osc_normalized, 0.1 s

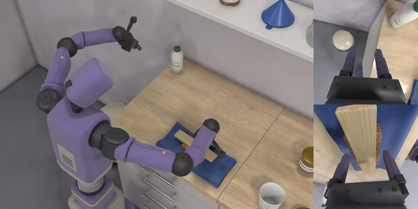R 346 -326 59, 2 26 -97, -100 7 0, 66. L 544 168 209, 57 6 -82, 10 -99 0, 37. Camera -480 -806 1438, 50 42 -76, 61 -79 -3

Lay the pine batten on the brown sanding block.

[-0.001, 0.001, 0.040, 0.000, 0.000, 0.000, -1.00, 0.000, 0.000, 0.000, 0.000, 0.000, 0.000, -0.10]
